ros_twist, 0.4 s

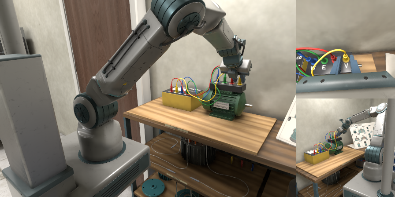R 613 -307 193, 71 -6 -70, -8 -100 0, 23. Camera -292 -500 406, 74 59 -31, 61 -79 -6

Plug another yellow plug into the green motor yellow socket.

twist: {linear: {x: -0.027, y: 0.003, z: 0.026}, angular: {x: 0.00, y: 0.00, z: 0.00}}
gripper: {position: 0.022}
